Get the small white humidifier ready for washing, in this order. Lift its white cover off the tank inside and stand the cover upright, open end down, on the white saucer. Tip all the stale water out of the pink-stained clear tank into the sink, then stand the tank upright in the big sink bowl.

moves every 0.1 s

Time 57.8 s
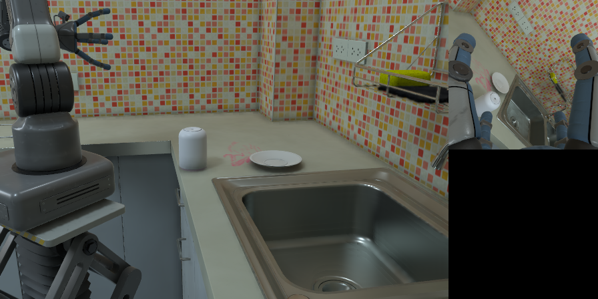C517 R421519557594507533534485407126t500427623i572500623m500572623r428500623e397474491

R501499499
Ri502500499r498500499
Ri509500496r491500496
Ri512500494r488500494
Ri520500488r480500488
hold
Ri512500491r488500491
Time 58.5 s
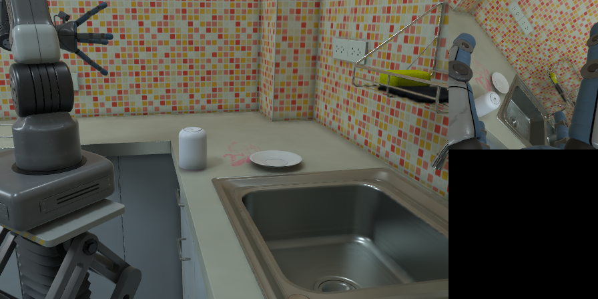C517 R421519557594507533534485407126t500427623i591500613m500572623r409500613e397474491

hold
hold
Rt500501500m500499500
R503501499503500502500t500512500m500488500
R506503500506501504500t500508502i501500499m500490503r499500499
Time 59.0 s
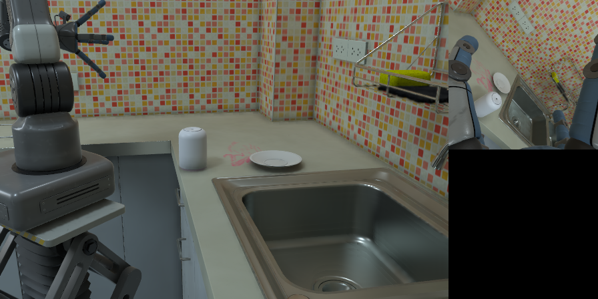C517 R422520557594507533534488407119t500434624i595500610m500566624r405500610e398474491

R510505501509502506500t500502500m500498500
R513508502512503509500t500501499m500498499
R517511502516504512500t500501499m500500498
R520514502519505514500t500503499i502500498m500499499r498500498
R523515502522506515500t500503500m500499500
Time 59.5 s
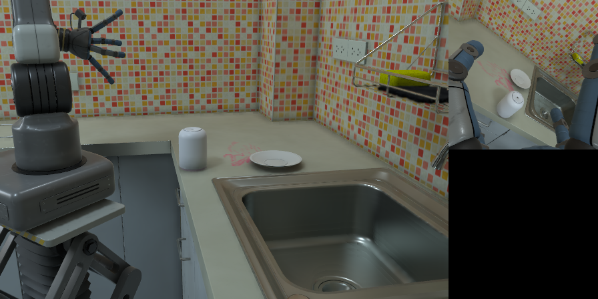C517 R431526558594518529526521406113t500437623i594500610m500563623r406500610e400474492

R524516501524508516500t500511502i500500499m500483502r500500499
R524517500525509517500t500502500i502500498m500498500r498500498
R523517499525510517500t500508501i501500499m500487501r499500499
R522516498525511516500t500496498m500506498
R521516497525511516500t500497499
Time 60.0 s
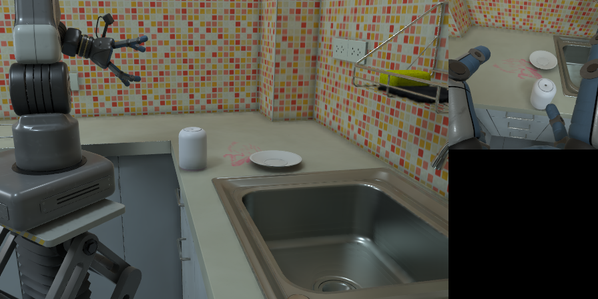C517 R443536558591534524496565424099t500443624i593500612m500555624r407500612e404473493

R521516496525512515500t500495499i503500497r497500497
R520515495525513515500
R519514495525514515500m500502500
R518514494524515515500
R517514494524515514500
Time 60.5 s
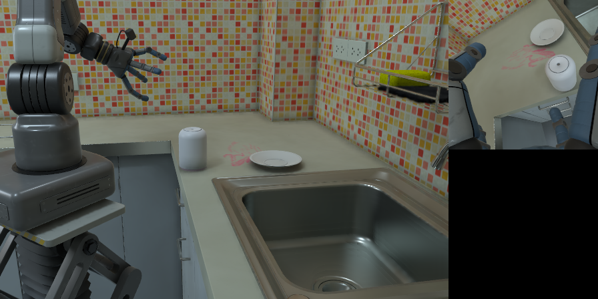C517 R453546556585549521460585466109t500439623i592500612m500561623r408500612e408473492

R517513493524516513500
R516512493524516514500
R515512493523517514500
R514512492523518513500
R514511492523518513500
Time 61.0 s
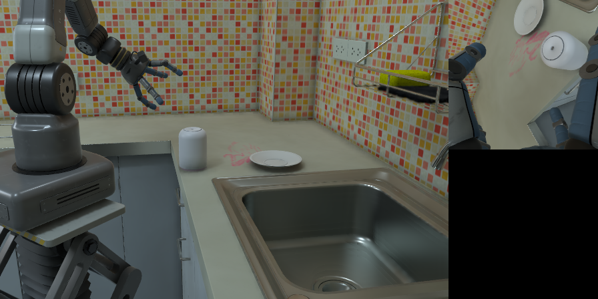C517 R461553553577560519437575520109t500439623i592500612m500561623r408500612e412473491

R513510492522518513500
R513510492522519512500
R512510492522519512500
R511509492522519512500
R511508491521520512500
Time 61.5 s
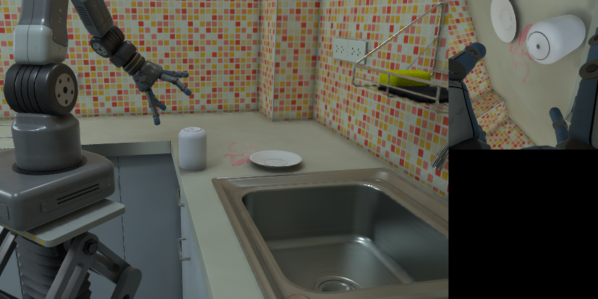C517 R467559549569570520439542567109t500439623i592500612m500561623r408500612e415472490

R510507491520520512500
R509506492519519511500
R508506493517517510500
R506504494514514508500
R505503495511511506500
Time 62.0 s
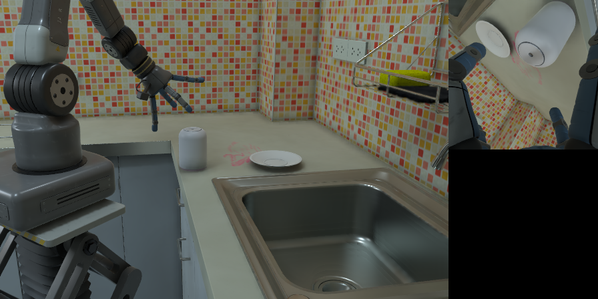C517 R471563546562575522460507591109t500439623i592500612m500561623r408500612e417472488

R503502496507507504500
R502501497504505503500
hold
R501499499501501501500
hold
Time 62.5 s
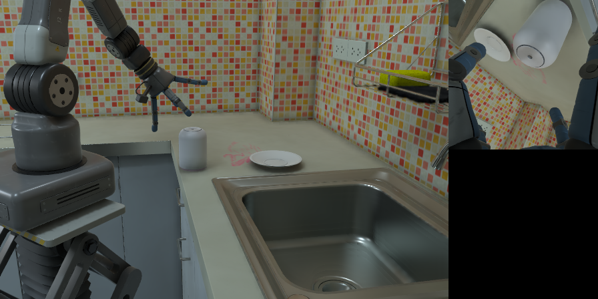C517 R472563546560577522466500594109t500439623i592500612m500561623r408500612e417472488

hold
hold
hold
R500498498
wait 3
R502507499t500506500i504500496m500495500
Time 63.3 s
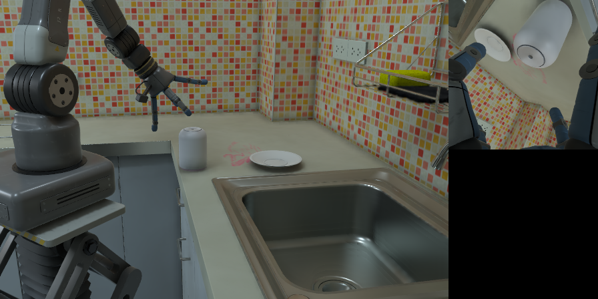C517 R472563545560577522466500594109t500439623i592500612m500561623r408500612e417472487

R505517501
R507527502500501499500m500495500
R508533503m500497500
R509532503t500498500m500497500
R509527503501501500500t500504501i503500498m500490501r497500498
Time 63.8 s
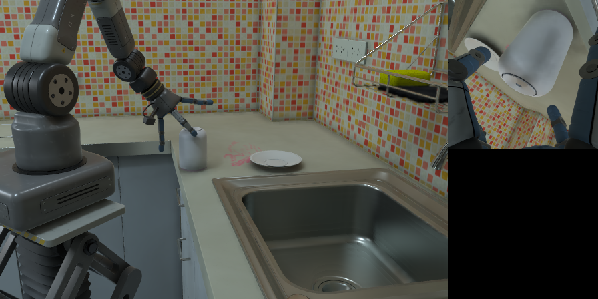C517 R476579547561576521467500594098t500444623i592500612m500555623r408500612e424477500

R508521502t500500501i504500497m500496500r496500496
R506516501500501500500t500507500i502500498m500489500r498500498
R504508500500501500500t500499499i502500498m500504499r497500498
Ri502500498m500505500
hold
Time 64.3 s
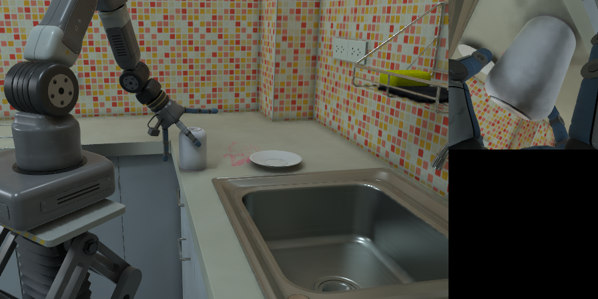C517 R478585548561576520468500595093t500446623i594500611m500552623r404500609e428482506

Rt500506500m500493500
Rt500514500m500489500
Rm500489500
Rm500495500
Rt500493500m500499500
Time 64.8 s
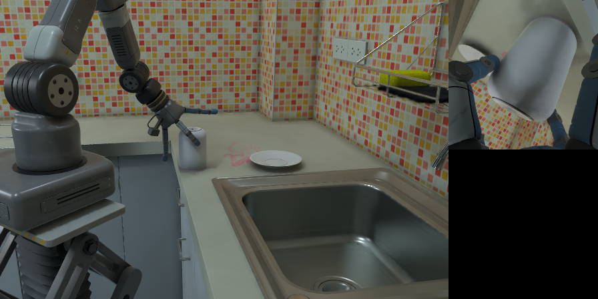C517 R478585548561576520468500595075t500456623i594500610m500545623r405500610e428482506

Rt500499500i501500499m500491499r500500499
Rt500506499i498500501m500483497r502500502
Rt500515498i496500504m500476494r505500504
Rt500515498i495500504m500479495r505500504
Rt500517497i495500503m500478495r506500504
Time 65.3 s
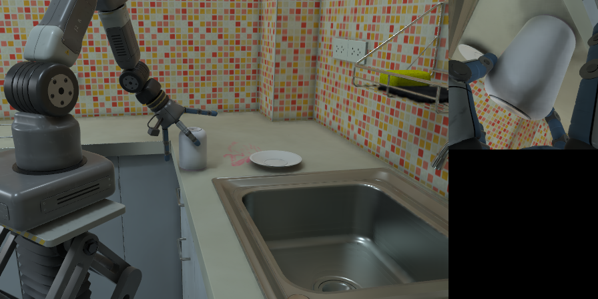C517 R478585548561576520468500595072t500454623i589500614m500539623r410500614e428482506

Ri496500503r505500504
Ri495500503r505500503
Ri495500503r505500503
R500498499
R500491499i496500502m500477494r504500502
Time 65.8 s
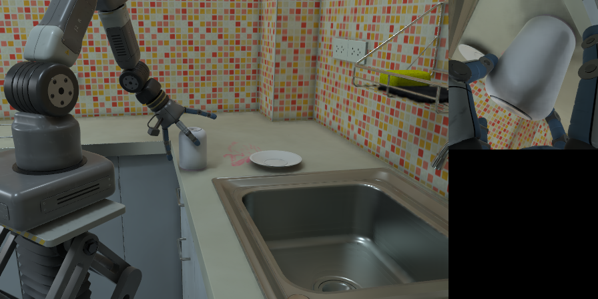C517 R478585548561576520468500595072t500455623i582500619m500540623r417500619e428482506

R500482499
R499473498i496500502r504500502
R499466498
R499462498i496500502r504500502
R501461498
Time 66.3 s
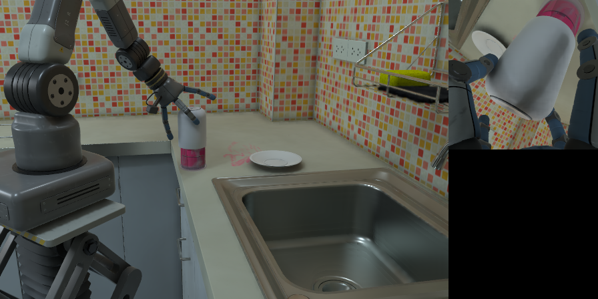C517 R478568548562576521468500595072t500455623i578500621m500540623r422500621e422475496

R504463499
R510466500500499500500
R525479502500498500500
R541492503500497500500
R551501504500495500500
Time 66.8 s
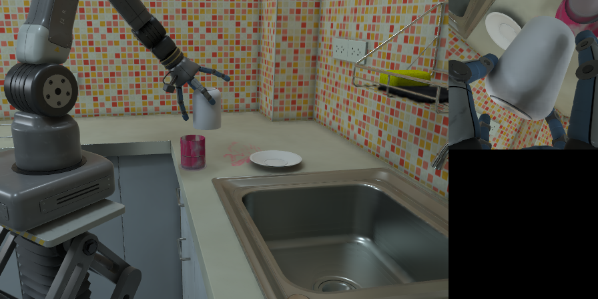C517 R491557549560576523465500594072t500455623i577500622m500540623r423500622e423473490

R554505505500494500500
R554506505500494500500
R554506505500493499500
R554506504500492499500
R553507504500492500500
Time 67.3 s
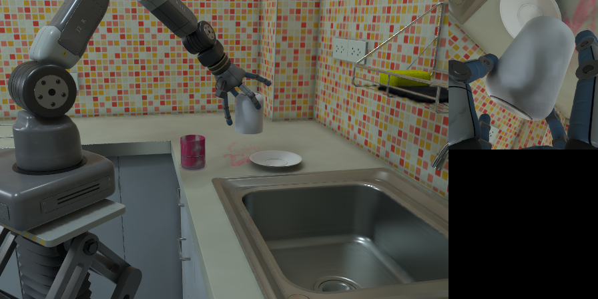C517 R520562553557577530454500589072t500455623i576500622m500540623r423500622e440482497

R549513504500492500500
R543521504500493499500
R530529502500495499500
R518533501500497499500
R507527500
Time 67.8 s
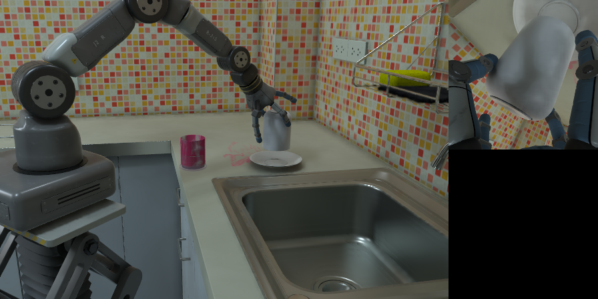C517 R538576555554577535446500584072t500455623i576500622m500540623r423500622e456496501

R502519499
R499509499
hold
R499499499
hold
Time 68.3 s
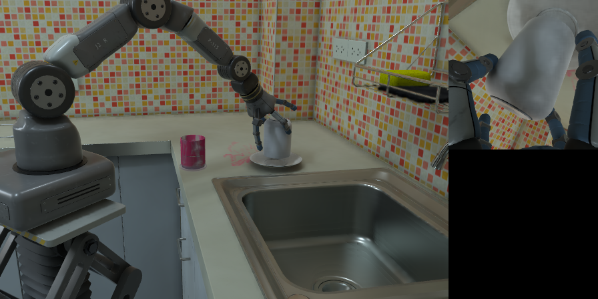C517 R538579555554576535446500584072t500455623i576500622m500540623r423500622e458499502

hold
R500501499
R499503499
R499504499
R499504499
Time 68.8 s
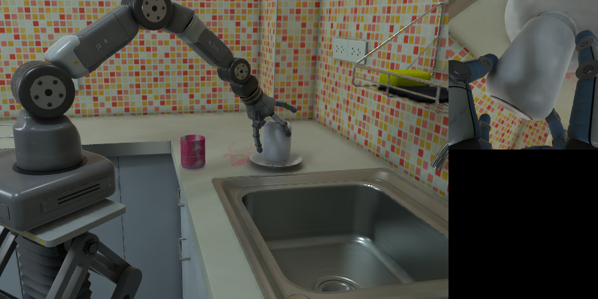C517 R538581555554576535446500584072t500455623i576500622m500540623r423500622e458500503

R500505499
R500505499
R500504499
R499504499
R499504499
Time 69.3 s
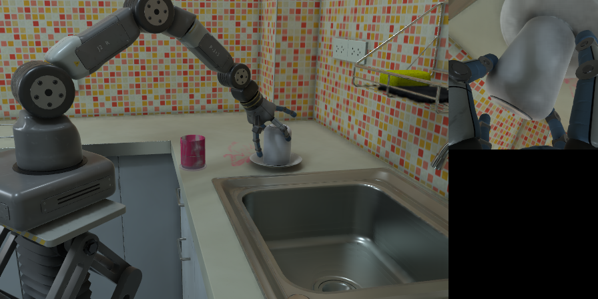C517 R538584555554576535446500584072t500455623i576500622m500540623r423500622e459502503

R499504499500499501500
R500504499
R500505499
R499498499
hold
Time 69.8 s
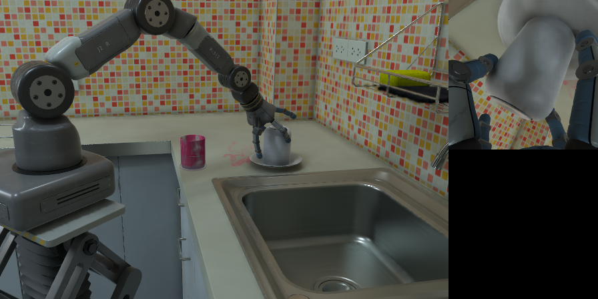C517 R538585555553577535445500583072t500455623i576500622m500540623r423500622e460503503

hold
hold
hold
hold
Rt500515498i499500500m500478494r501500500
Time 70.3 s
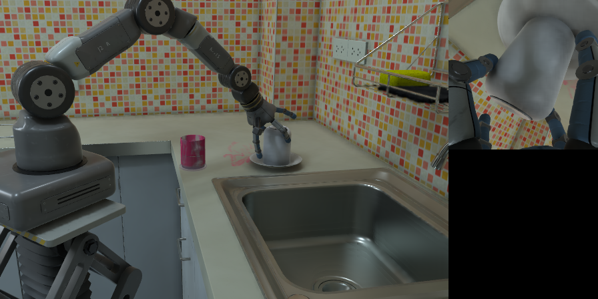C517 R538585555553577535445500583072t500455623i576500622m500540623r424500622e459502503

R500499499t500509500m500484498r502500500
Rt500496504i498500501m500502504r502500501
Rt500482502i498500501m500519503r502500501
Rt500477500i498500501m500528500r502500501
Rt500479497i498500501m500529497
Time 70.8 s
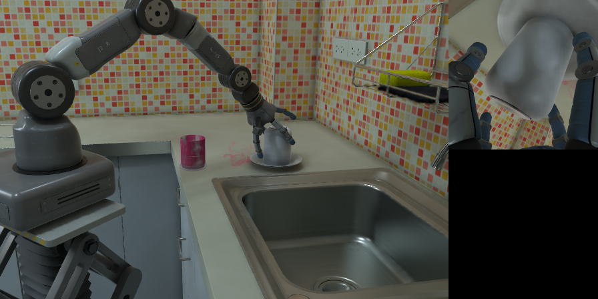C517 R538585555553577535445500583111t500435625i574500623m500559626r426500623e460503503

hold
Rt500495498
Rm500503499
R499498498t500499500
R496491497
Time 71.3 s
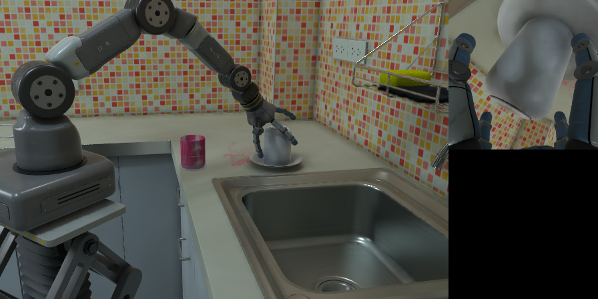C517 R537585555553577535445500583126t500427623i573500623m500573623r427500623e459502503

R492482495
R485471492500499499500
R477466489498496498500t500505500i494500500m500494500r506500500
R464469489494490497500t500510500i490500500m500490500
R454478490491484495500t500504500i496500500m500496500r505500500
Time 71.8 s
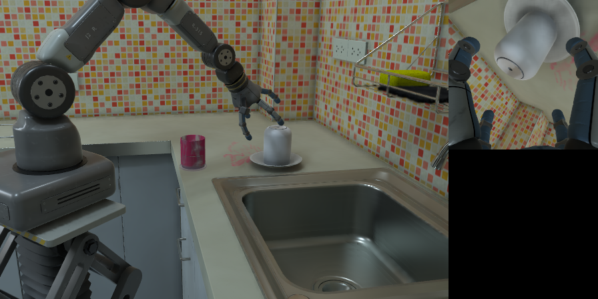C517 R525571550553577537437507577118t500434624i565500624m500565624r433500623e450489498

R447488492489480494500t500503500i497500500m500497500r505500500
R444495493487477493500t500501500i498500500m500498500r504500500
R443499494487475492500
R443500494488474492500i500500499m500500499
R446502494489475493500t500504501i494500501m500494501r508500501
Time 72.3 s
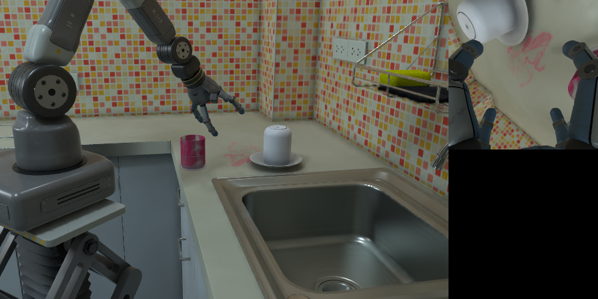C517 R495569547547578541413531539114t500436624i563500623m500563623r437500623e433477491

R451504495490477493500t500501500i499500500m500499500r501500500
R459505497492480494500t500505500i492500501m500492501r508500501
R468505498493484495500t500499499i502500499m500502499r497500499
R477505498495489497500t500499499
R485503498497493498500
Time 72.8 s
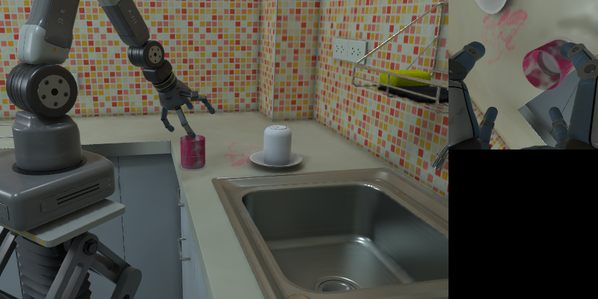C517 R477572545541580545410542507110t500438623i561500623m500561623r439500623e425473487

R493501499r497500500
hold
hold
R500499500
hold
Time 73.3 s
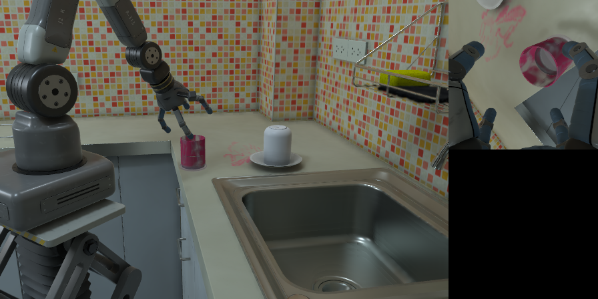C517 R476572545541580545410543506112t500437623i563500623m500562623r437500623e424473487

hold
R501506499t500507500i495500500m500495500r505500500
R502514500499500501500
R504523500497500502500i495500500m500494500
R504528501497500503500i496500500r504500500
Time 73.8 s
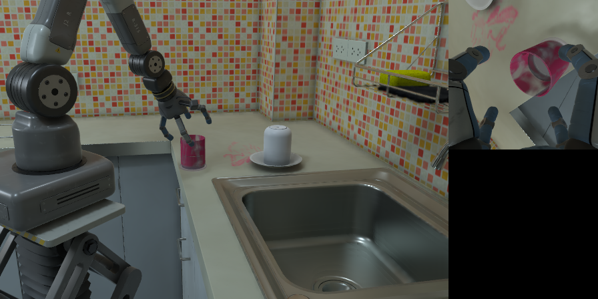C517 R477578545539581543409542505101t500444623i558500623m500558623r441500623e428475491

R504528501497500503500
R503524501497500502500t500499501i495500501m500495501r505500501
R503518501498501502500t500505501i487500501m500487501r512500501
R502514501t500501500i496500500m500496500r504500500
R501508499t500500499i503500499m500503499r498500499
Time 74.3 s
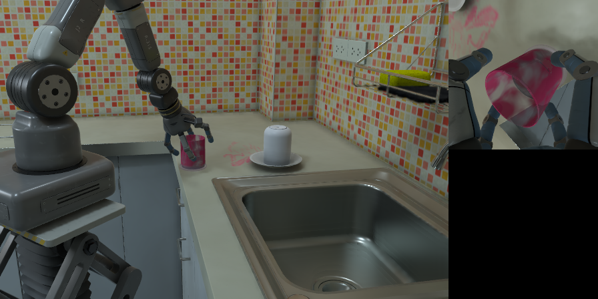C517 R478591546536585539407538504089t500447624i549500624m500549624r450500624e436481500

Rr494500499
Ri505500500m500505500
Rt500506500i493500500m500493500r506500500
Rt500515500i487500500m500487500r512500500
Ri488500500m500488500r512500500
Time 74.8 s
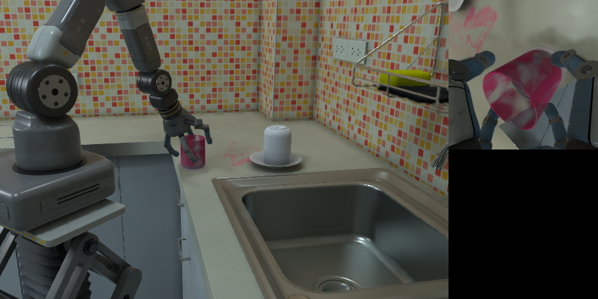C517 R478591546536584539408538504079t500454623i546500623m500546623r453500623e436482500

Ri488500500m500488500r512500500
Rt500503500i488500500m500488500r499500500
Rt500496500i494500499m500494499r506500499
Rt500502500i489500498m500487498r515500498
Rt500509499i484500496m500481495r524500495
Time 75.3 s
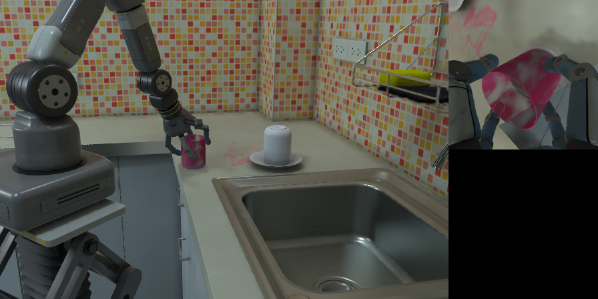C517 R478591546536584539408538504071t500456623i539500623m500540623r456500623e436482500

Rm500483496r521500496
Ri484499496r520499496
R500499499i484499496r520499496
Ri484499496m499483496r520499496
Ri485498496m499483496r520498496
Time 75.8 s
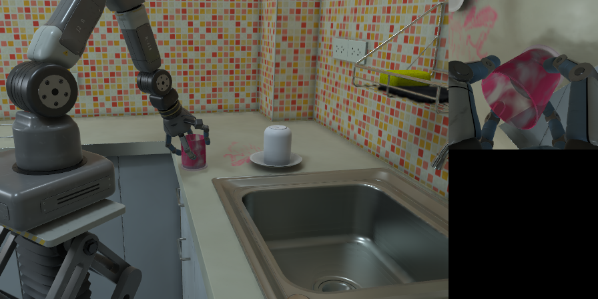C517 R478591546536584539408538504069t500457623i539500623m500540623r457500623e436482500

R500498499i485498497m499483496r520498496
R499491499501499499500i485498497m499483496r520498496
R500483498502500498500i485498497m499483496r520498496
R501474497503501497500i485497497m499486497r520497496
R504469494505502497500i485497497m499487497r519497496
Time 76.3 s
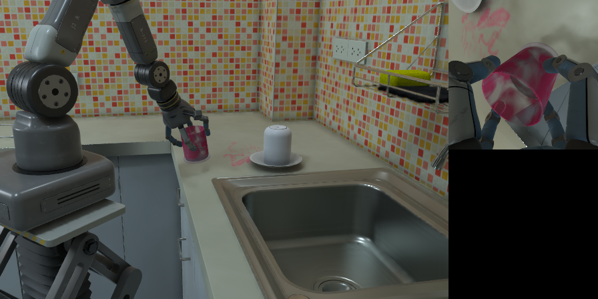C517 R479583546539582542409541506067t500457623i538500623m500537623r458500623e433479496

R510472487506506498500i485497497m499487497r519497496
R518479480506511498500i485496496m499487497r519496496
R527490473505516500500i485496496m498487497r519496496
R533499467506520501500i485496496m498487497r519496496
R538504463506522501500t500508499i485496496m498487497r519495496
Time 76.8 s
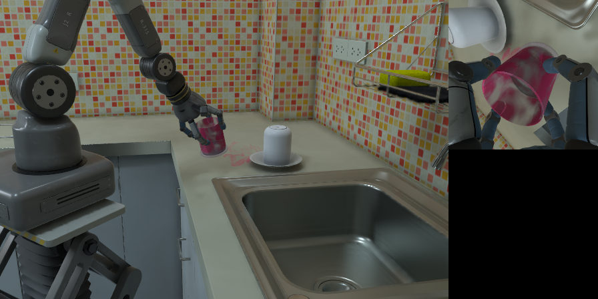C517 R492577533551577539414539534066t500458623i538500623m500537623r458500623e432475488

R540505460506523501500i485495496m498487497r519495496
R540506459507523501500i485495496m498488497r519495496
R540506458507523501500i485495497m498488498r519495496
R541505459507523501500i485495497m498488498r519495496
R541505459507522500500i485495497m498488498r519495496
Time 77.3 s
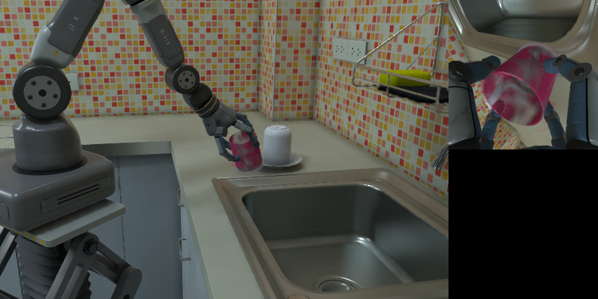C517 R514581512562575524436530571066t500458623i538500623m500537623r458500623e443479485

R540506459507521500500t500509499i485494497m498488498r519494496
R540506459507520499500i485494496m498488497r519494495
R540505460508520499500i485494496m498489497r519494495
R540505460508520499500t500509498i485494496m498489497r519494495
R540507461510520499500i485494496m498489497r519494496
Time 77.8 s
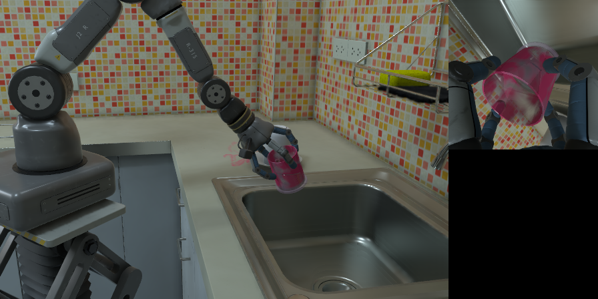C517 R536584490569572511467518593066t500458623i538500623m500537623r459500623e455487479

R540508462512522498500t500510498i485494496m498489497r519494496
R538509466516524498500i485494497m498489498r519494496
R535510471520526499500i485493497m498490498r519493496
R530511478523527499500i485493497m498490498r519493496
R525511484524527498500i485493497m498490498r519493496
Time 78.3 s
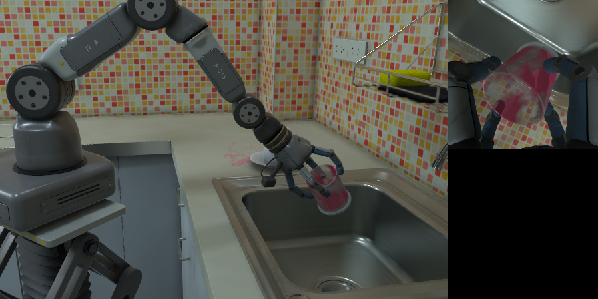C517 R555591475572569502513484598066t500458623i539500623m500538623r459500623e467499473

R520511491526526498500i485493497m498490498r519493496
R515510496527525498500i485493497m498490498r519493496
R512510498527525498500i485493497m498490498r519493496
R511510499527525499500i485492496m498491498r519493496
R510509500527523499500t500510498i485492496m498491498r519492496
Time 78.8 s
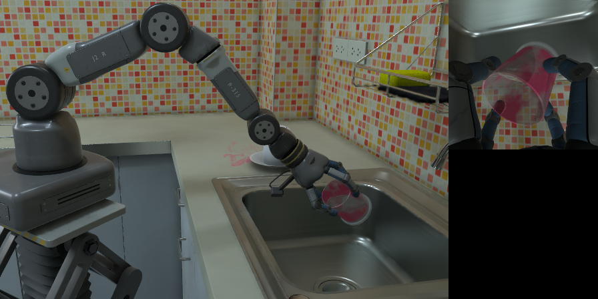C517 R564597473574567501552442563066t500458622i539500623m500538623r459500623e472509472

R509507500525522498500i485492496m498491498r519492496
R507505500523520498500i485492497m498491499r519492496
R506504500522518498500t500513498i476500494m500477494r526500494
R505503500522518497500
R505502500522518497500
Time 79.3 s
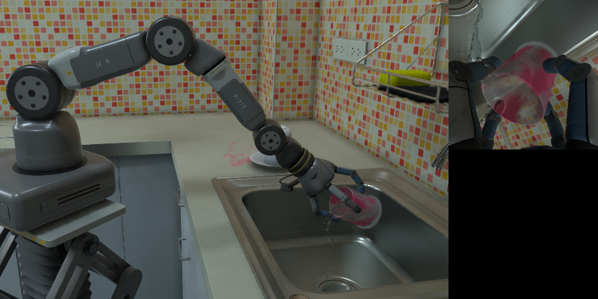C517 R568601473577564501563423512065t500458622i538500623m500536623r459500623e475515472

R505501500521517498500
R505501499521517498500
R504501499521516497500
R504500500520515496500
R503500500518513496500
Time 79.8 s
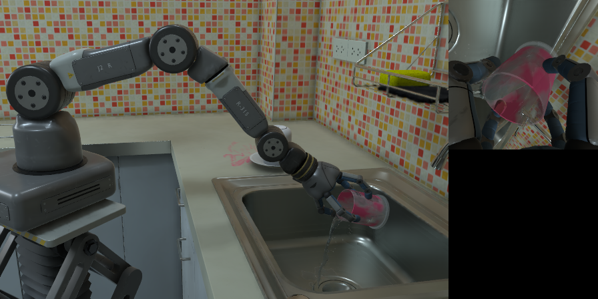C517 R571602473580560501556425464065t500458622i538500623m500536623r459500623e476519472

R502499500515511496500
R502497499513509495500
R502497500511507494500
R501497499510506493500
R501496499509505491500
